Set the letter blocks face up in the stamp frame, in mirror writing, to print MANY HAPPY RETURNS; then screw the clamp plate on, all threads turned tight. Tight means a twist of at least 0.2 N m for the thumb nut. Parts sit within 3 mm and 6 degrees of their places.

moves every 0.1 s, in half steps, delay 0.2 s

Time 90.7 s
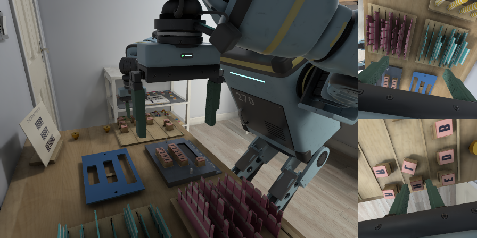C522 R454595481500600500409500459034e480521551 L502541336500600500409500459110e574513334

hold
hold
R500500500500500500478
hold
hold
hold
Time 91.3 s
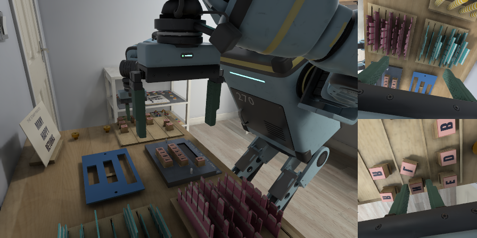C522 R454597481500600500409500459027e480522551 L502541336500600500409500459110e574513334

hold
hold
R502468499
R506438493
R525438468e498482486
R547458440502500499500e486484460
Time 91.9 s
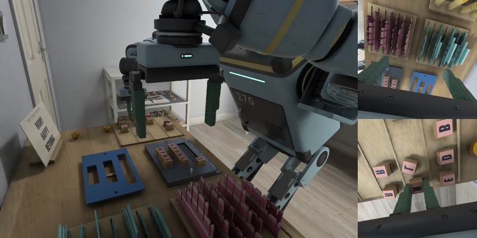C522 R455591481500600499409500459023e480520552 L502541336500600500409500459110e574513334

R560480421e479484441
R565496417501500497500e478484431
R568502415e481482421
R568502415501500497500e483484417
R567502413e487486411
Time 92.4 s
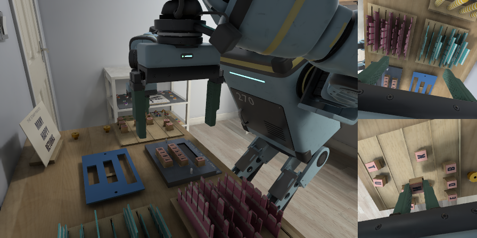C522 R469585463501600501409501459023e477516540 L502541336500600500409500459110e574513334

R567502413499500498500e492488409
R567502413499500498500e497492409
R568504415501500497500e501496404
R568502415e508496404
R567500413499500498500e515496405
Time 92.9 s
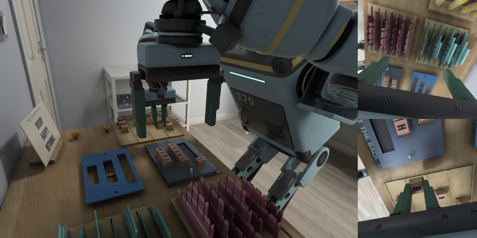C522 R488586440503600502409503459023e474512515 L502541336500600500409500459110e574513334

R567502413498500496500e521500404
R568502415
R568502415499500498500
R566504418
R553510433501500497500
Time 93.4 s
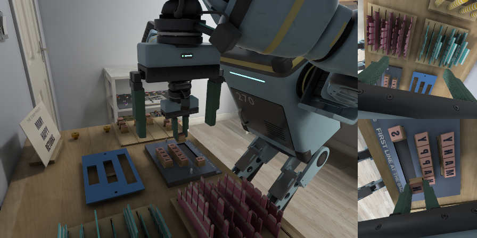C522 R507586417505600502409506459023e479512489 L502541336500600500409500459110e574513334

R536514454
R518510476
hold
hold
hold
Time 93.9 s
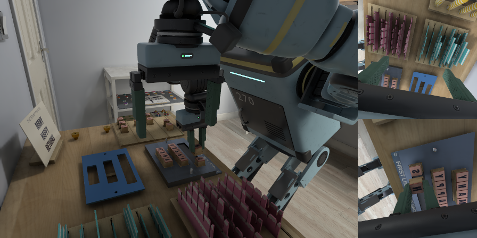C522 R518589403507600503409507459023e487516472 L502541336500600500409500459110e574513334

R498516501
R500530500
R500530500
R500522500
R499516498
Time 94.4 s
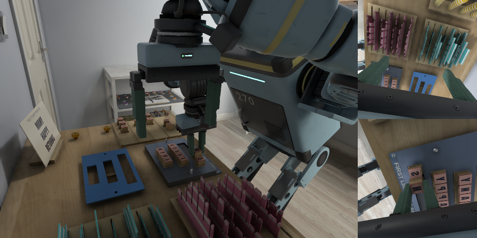C522 R517593404507600503409507459023e486518471 L502541336500600500409500459110e574513334

R498510496499500503500
R499510498497500508500e506490495
R502510499495500513510e510482493
R500506500496500511508e508486494
R500502500
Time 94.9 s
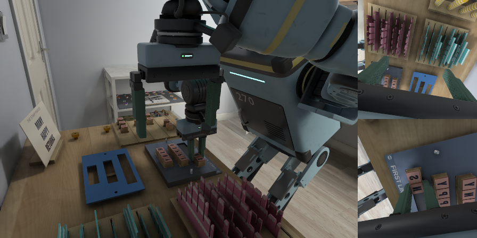C522 R517597403501600501409501459028e487518470 L502541336500600500409500459110e574513334

hold
hold
hold
R497470504
R491446513500500500503
R474454543500502500500
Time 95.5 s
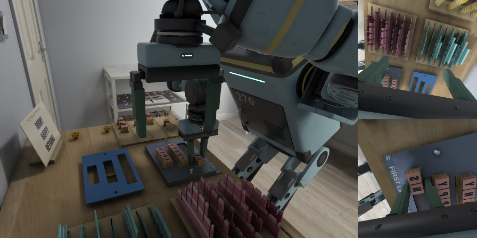C522 R517595403500600500409500459031e488516470 L502541336500600500409500459110e574513334

R457478573
R447494589499504498500
R445500590e465488596
R447500589502504499500
R447500589
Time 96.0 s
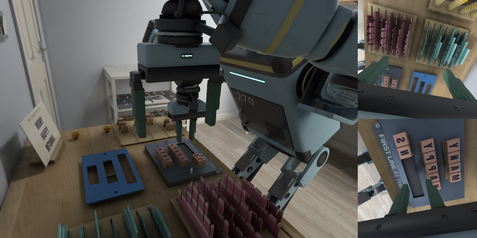C522 R506589422500600499408500461034e479510491 L502541336500600500409500459110e574513334

R446502592503504501500
R445500590500504500500
R445500590500504500500e497504601
R448502591e505502599
R447500589502502499500
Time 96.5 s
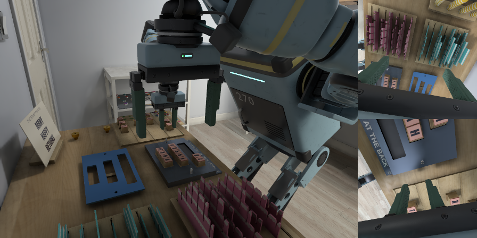C522 R492589444500600499407500464034e475511513 L502541336500600500409500459110e574513334

R447500589502504499500
R447500589
R448502586501504502500e525516590
R458508571
R472512549502502499500
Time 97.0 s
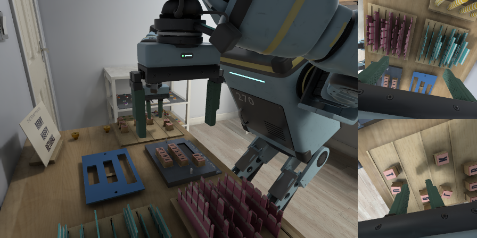C522 R476589470500600499406500467034e479515545 L502541336500600500409500459110e574513334

R485510525
hold
hold
hold
hold
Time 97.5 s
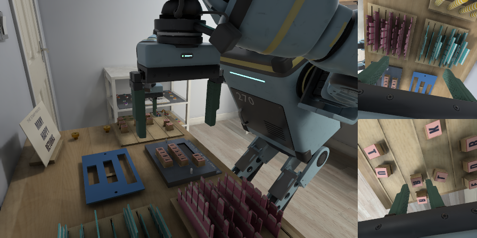C522 R472591477500600500405500468034e481518551 L502541336500600500409500459110e574513334

R500512500
R501524502
R501530502
R501526502
R500518500
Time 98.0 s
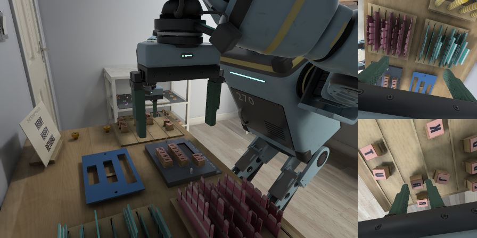C522 R472594477500600500405500468034e480519551 L502541336500600500409500459110e574513334

R500508500
R500502500
hold
R500500500500500500478
hold
hold
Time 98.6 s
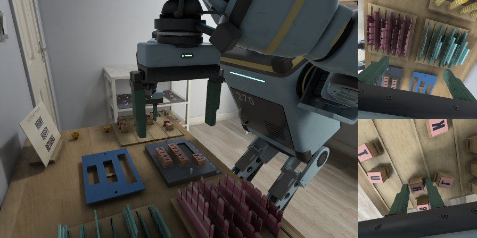C522 R472597477500600500405500468034e480521551 L502541336500600500409500459110e574513334

hold
hold
hold
R500472500
R504444494
R519440469500498500500
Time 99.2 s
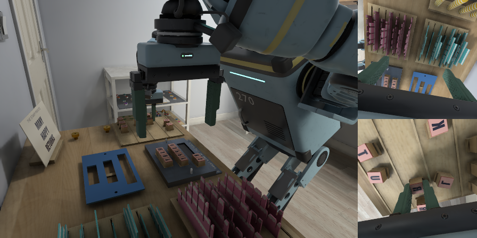C522 R472597477500600500405501468023e480521551 L502541336500600500409500459110e574513334

R535454444
R545476426501496497500
R551494416e478476411
R553502411501498497500e479482404
R553502411499496498500e486484400
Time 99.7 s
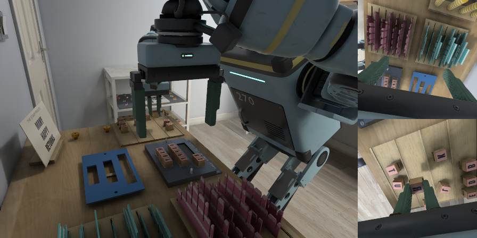C522 R480585465501600501406501466023e478515542 L502541336500600500409500459110e574513334

R554504413499496498500
R554502413501496497500
R554502413
R552504414499498498500e510498403
R552504414498496496500e517498404
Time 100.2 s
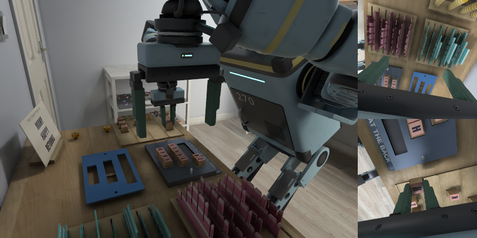C522 R497586438503600502407504463023e475511509 L502541336500600500409500459110e574513334

R553502411
R554502413499496498500
R551504416501496497500
R542510434
R528514456
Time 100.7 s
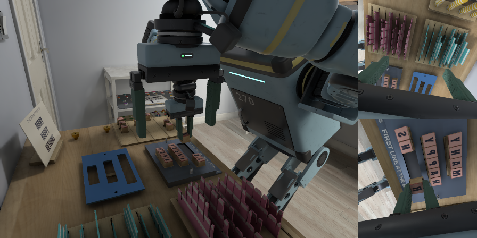C522 R510587417505600502409506460023e480511487 L502541336500600500409500459110e574513334

R514510478
hold
hold
R498500501
R497502499500498500500
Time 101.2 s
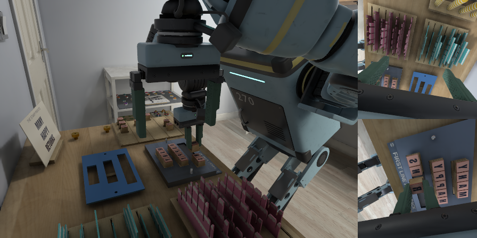C522 R515589409506600503409506460023e484514476 L502541336500600500409500459110e574513334

R497514499
R500526500
R500530500
R500524500
R498516496
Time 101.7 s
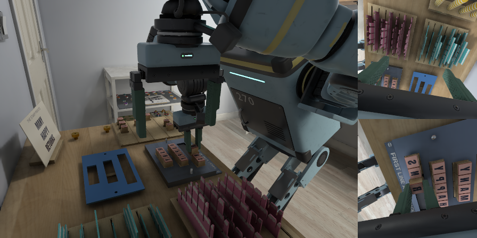C522 R515593408506600503409506459023e484517475 L502541336500600500409500459110e574513334

R498510496
R501510497497500508500e507490492
R502510499495500513510e511480490
R500506500496500511508
hold
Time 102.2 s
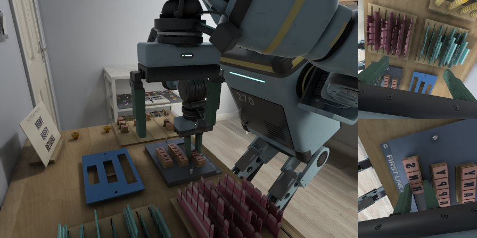C522 R515597408502600501409503459023e484518474 L502541336500600500409500459110e574513334

hold
hold
hold
R499474503
R496450511500500500503
R485456543500506500500
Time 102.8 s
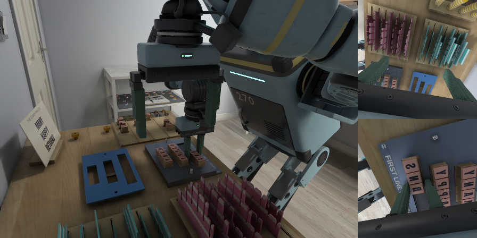C522 R515597408499600500409499459031e485516474 L502541336500600500409500459110e574513334

R473476574500510500500
R466490589500512500500
R466498591500512500500e474486590
R466502591502512499500e479488592
R466500593502512499500e483492596
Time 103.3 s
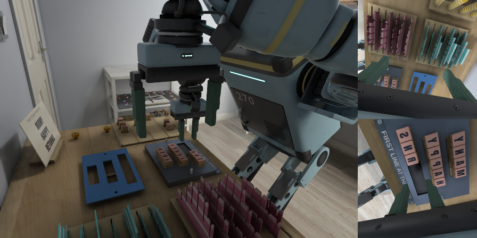C522 R510588422499600500407499465034e480510488 L502541336500600500409500459110e574513334

R466500593502512499500e488494601
R466500593500512500500
R466502591500512500500
R466502593502512499500
R466500593502512499500
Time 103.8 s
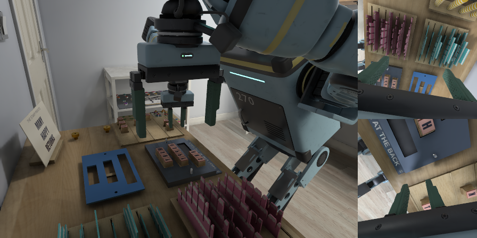C522 R500589447500600500403500475034e476508515 L502541336500600500409500459110e574513334

R468500588500510500500e516532610
R473506570500508500500e516536585
R483514548502506499500
R491510524503504501500
hold
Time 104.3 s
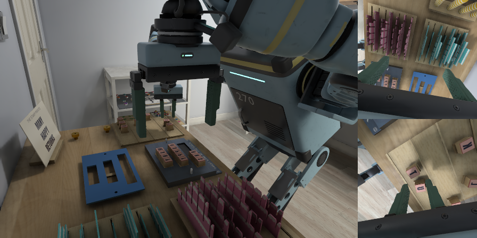C522 R491590472500600499401500486034e479516546 L502541336500600500409500459110e574513334

hold
hold
R500514500
R501528502500498500500
R501530502
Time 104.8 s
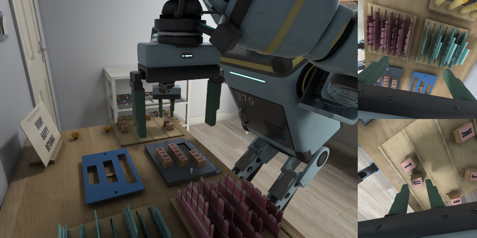C522 R490590473500600500401500487034e479516547 L502541336500600500409500459110e574513334

R500526500
R500518500
R500508500
R500502500
hold
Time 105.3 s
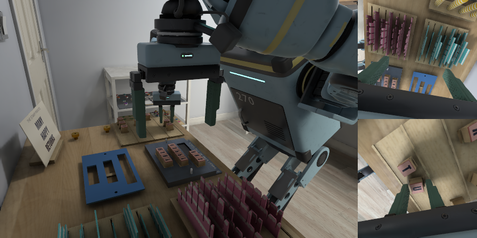C522 R490597474500600500401500486034e478520546 L502541336500600500409500459110e574513334

R500500500500500500478
hold
hold
hold
hold
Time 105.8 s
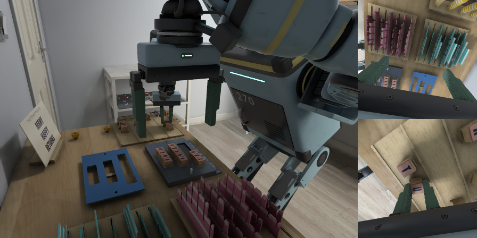C522 R490597474500600500401500486023e478520546 L502541336500600500409500459110e574513334

hold
R500468500
R503440492
R513440463499496498500e499460465
R526458428501490497500e485458421
R533480405501486497500e479468390
R537498399500486496500
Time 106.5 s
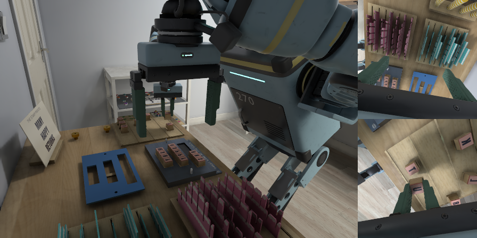C522 R493586466501600500402501483023e477512538 L502541336500600500409500459110e574513334

R537504396500486496500
R537504396501486497500
R537504396499486498500e505500387
R536504397498486496500e512506393
R537504396500486496500e519508394
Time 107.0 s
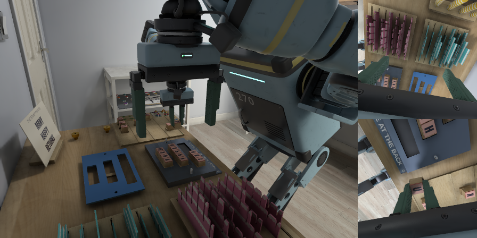C522 R504586438503600502405504470023e475511506 L502541336500600500409500459110e574513334

R536504402498486496500
R530510422499490498500
R518516445499492498500
R509512472
hold
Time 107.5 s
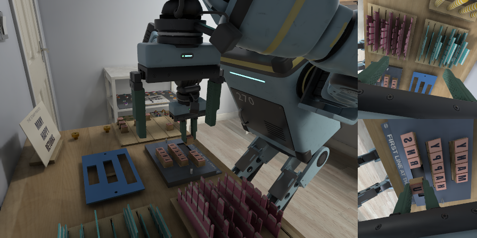C522 R512588416506600503409507460023e480513485 L502541336500600500409500459110e574513334

hold
hold
R500514500503500501500
R500526500
R502528499503500501500
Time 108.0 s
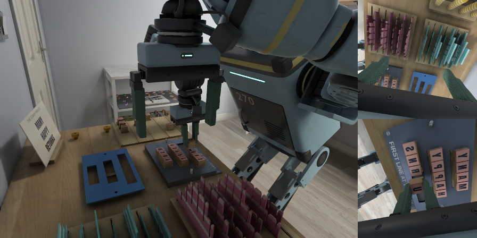C522 R513589414506600502409507459023e481515481 L502541336500600500409500459110e574513334

R499522498501500502500
R499516498
R498512496
R499510498496500506500
R502510499495500513510
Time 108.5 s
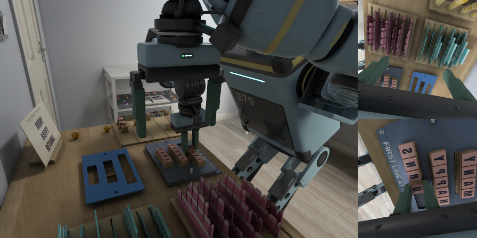C522 R513596413505600504409506459023e481519479 L502541336500600500409500459110e574513334

R502506499496500511508
hold
hold
hold
hold
R498470505
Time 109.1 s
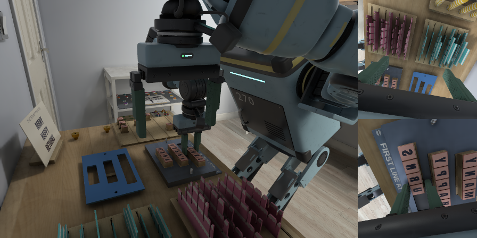C522 R513597413499600501409500459031e482517478 L502541336500600500409500459110e574513334

R493444519500500500503
R482454551e485464558
R470480582499498498500e476474584
R463496599
R462500602
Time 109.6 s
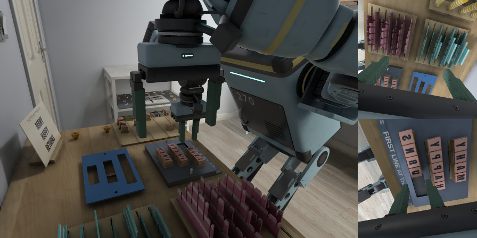C522 R509588423499600501409500458034e479511490 L502541336500600500409500459110e574513334

R464502603500498500500
R463500601
R463500601e498504614
R466502598e507504609
R471508580502498499500e509508591
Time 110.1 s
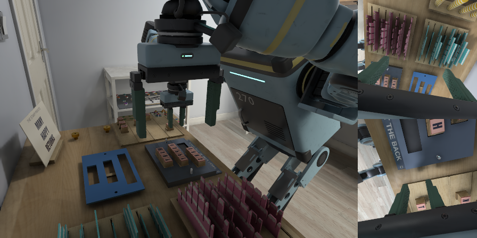C522 R500588448499600500410499457034e474511514 L502541336500600500409500459110e574513334

R479512554
R489510527
R497504508500500500500
hold
R500500500
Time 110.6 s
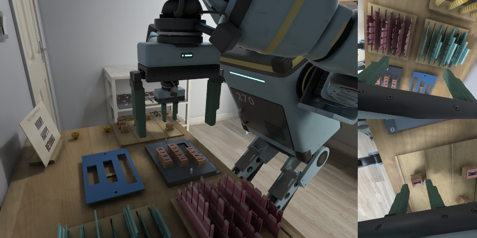C522 R494591464500600500410500456034e476514535 L502541336500600500409500459110e574513334

R500502500
R501514502
R501526502
R501530502
R498526501
R500518500
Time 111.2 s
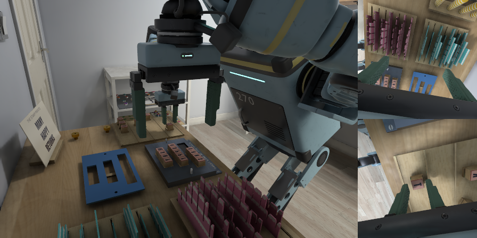C522 R494595464500600500410500456034e475516535 L502541336500600500409500459110e574513334

R500510500
hold
hold
R500500500500500500478
hold
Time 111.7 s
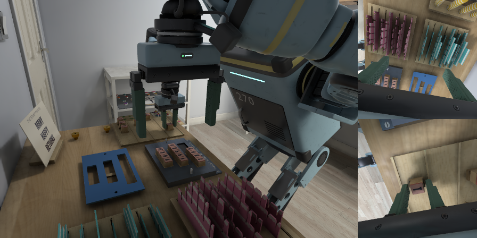C522 R494598464500600500410500456034e475518534 L502541336500600500409500459110e574513334

hold
hold
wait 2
R499470498
R501442493
R512440468e505460473
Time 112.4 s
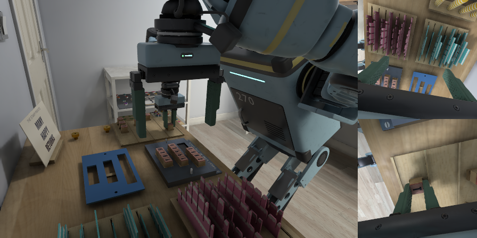C522 R494598464500600500410500456023e475518534 L502541336500600500409500459110e574513334

R523456436501500497500e498462430
R530478413503502496500e494476401
R533496405502502495500e496490392
R535504404500502496500
R536504402500502496500
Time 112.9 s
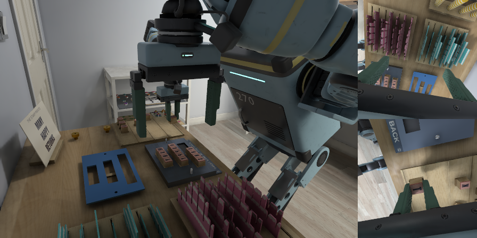C522 R499586449502600501410502457023e475509516 L502541336500600500409500459110e574513334

R536506402
R535506404501502497500
R527510426
R518516449499500498500e514510449
R507512477
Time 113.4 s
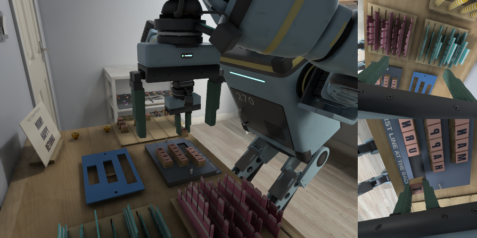C522 R508587425505600503409506459023e478512493 L502541336500600500409500459110e574513334

R502504495
hold
hold
R497514499
R497528499
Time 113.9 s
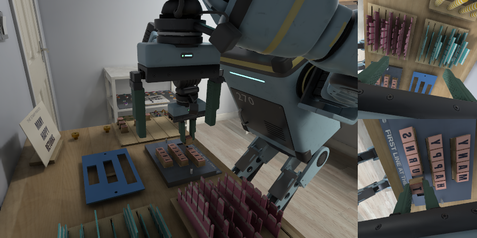C522 R511589419506600502409506459023e480513486 L502541336500600500409500459110e574513334

R500530500
R500524500
R499516498
R498510496
R500510496499500507500
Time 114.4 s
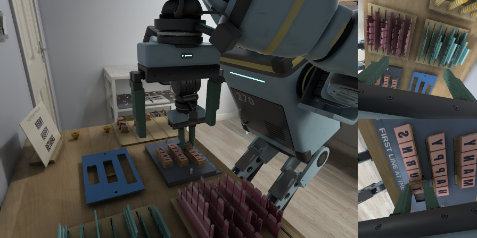C522 R510595418506600502409506459023e479517485 L502541336500600500409500459110e574513334

R501510497495500513510
R500506500494500511508
hold
hold
R500500500
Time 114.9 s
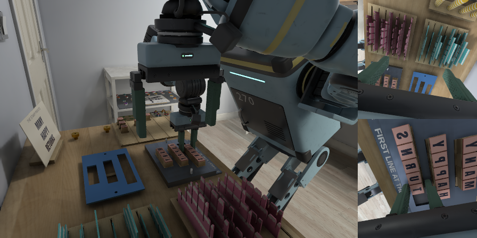C522 R511597418499600500409499459031e480516483 L502541336500600500409500459110e574513334

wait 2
R497470504500500500503
R487444510
R458452533e490470553
R431480556501500497500e479486578
R418494570
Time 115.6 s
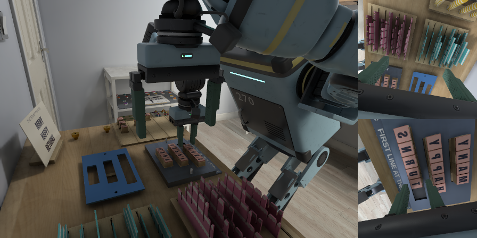C522 R509590420499600499409499459034e479511489 L502541336500600500409500459110e574513334

R416500570
R418500570
R418502570
R416502570e496508581
R416502570e502504574
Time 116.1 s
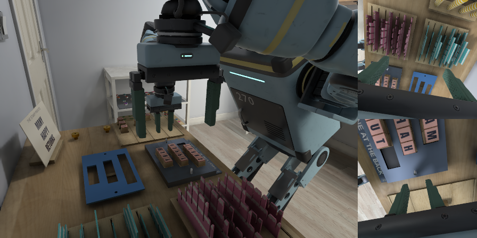C522 R486588438500600500409500459034e474514514 L502541336500600500409500459110e574513334

R417500568
R417500568
R417500568500502500500
R416500570
R416502570
